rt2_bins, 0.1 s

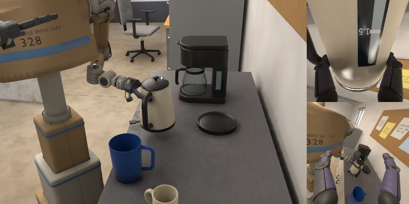R 347 -100 573, -47 88 -7, 80 46 38, 126, tips 0 -74 146, 0 74 147. L 309 342 199, 86 50 -14, -50 86 1, 119, tips 0 69 147, 0 -66 147. Camera 1287 -354 784, -73 51 -46, 59 81 -4

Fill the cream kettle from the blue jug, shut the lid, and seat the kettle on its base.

0 128 128 128 128 128 128 0 128 128 128 128 128 128 132 136 128 128 128 129 45 128 128 128 128 128 128
